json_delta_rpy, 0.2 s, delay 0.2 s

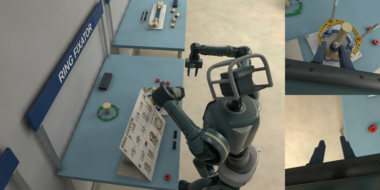R 420 -364 143, 0 -1 -100, 87 49 -1, 39. L 498 -60 132, 75 -13 -65, -16 -99 1, 32. Base. Camera -119 904 1245, 44 -57 -69, -81 -59 -3

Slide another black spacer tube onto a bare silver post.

{"left": {"position": {"x": 1.0, "y": 0.4, "z": 7.7}, "grip": 0.33}}
